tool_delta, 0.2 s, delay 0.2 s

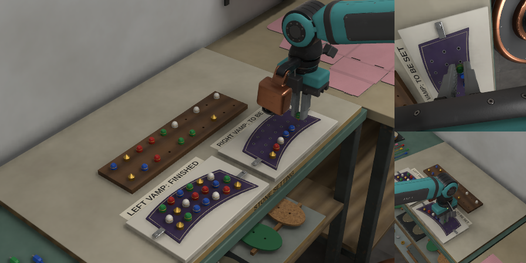R 218 776 1140, 0 100 0, 77 0 -64, 13. Camera 1648, -2 59 81, 100 3 0

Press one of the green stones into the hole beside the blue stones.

R499500522500500500487
